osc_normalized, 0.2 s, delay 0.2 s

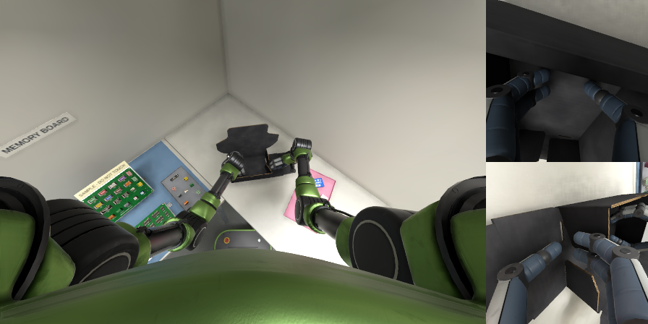R 515 -178 37, -12 70 -71, -12 70 71, 14, tips 0 -15 146, 12 17 147, -12 14 146. L 518 16 21, 3 -18 -98, 95 32 -3, 42, tips 0 30 145, 12 -29 146, -12 -29 147. Base. Head 0 63. Camera 93 -1 938, 45 0 -89, 0 -100 0

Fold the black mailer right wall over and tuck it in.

[0.077, -0.170, 0.049, 0.011, -0.001, -0.097, 0.60, 0.000, -0.015, 0.000, 0.000, 0.013, 0.000, 0.000, 0.017, 0.000, 0.000, 0.000, 0.000, 0.000, 0.000, 0.000, 0.28, 0.000, 0.000, 0.000, 0.000, 0.000, 0.000, 0.000, 0.000, 0.000, 0.000, 0.000, 0.000, 0.000, 0.000]
